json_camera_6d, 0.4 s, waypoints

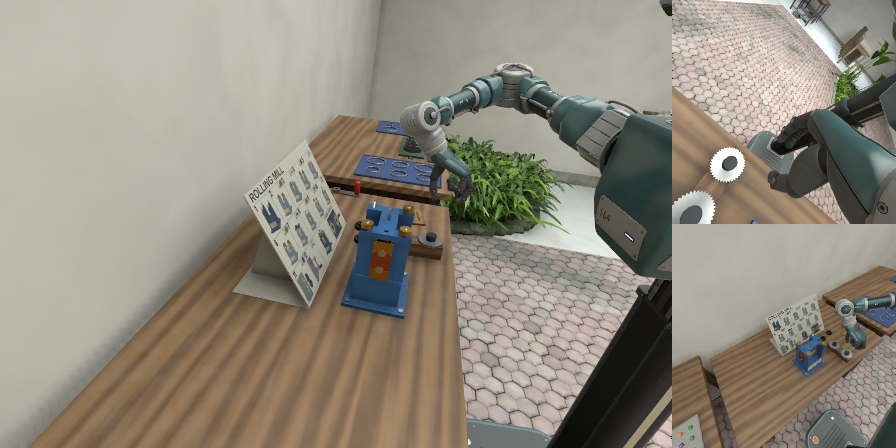R 288 -71 975, -7 88 48, 99 10 -4, 42, tips 15 19 124, 23 75 126, 7 75 125, -10 40 66, -21 39 59. Base. Camera 1362, 8 -87 -49
{"arm": {"position": [0.288, -0.071, 0.975], "rotation": [0.080, -0.471, 0.879, 0.995, 0.097, -0.039], "gripper": 0.042, "thumb": [0.015, 0.019, 0.124], "index": [0.023, 0.075, 0.126], "middle": [0.007, 0.075, 0.125], "ring": [-0.010, 0.040, 0.066], "little": [-0.021, 0.039, 0.059]}, "base": [0.000, 0.000, 0.000]}

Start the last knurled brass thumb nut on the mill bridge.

{"arm": {"position": [0.285, -0.086, 1.082], "rotation": [-0.463, -0.458, 0.759, 0.885, -0.183, 0.429], "gripper": 0.042, "thumb": [0.015, 0.019, 0.124], "index": [0.023, 0.075, 0.126], "middle": [0.007, 0.076, 0.125], "ring": [-0.010, 0.040, 0.066], "little": [-0.022, 0.039, 0.059]}, "base": [0.000, 0.000, -0.001]}
